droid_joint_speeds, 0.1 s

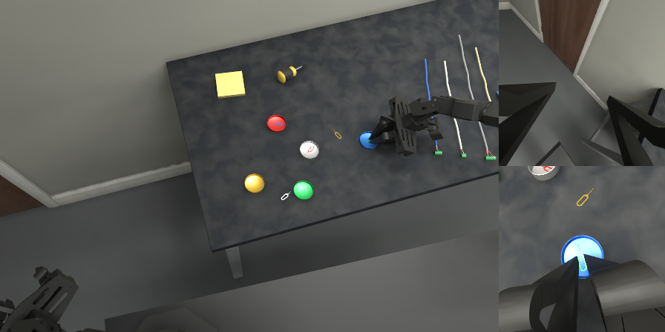R joints 33 36 92 38 36 107, 471 -119 812, 11 50 -86, 98 -21 0, 8. L joints -69 -48 141 35 51 138, 228 661 1057, 63 41 -66, 61 -78 10, 66. Camera 56 298 1804, 38 -8 -92, -22 -98 -1

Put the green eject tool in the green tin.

[-0.03, 0.00, 0.10, 0.42, -0.11, -0.48, 1.00, 0.00, 0.00, 0.00, 0.00, 0.00, 0.00, 0.00]
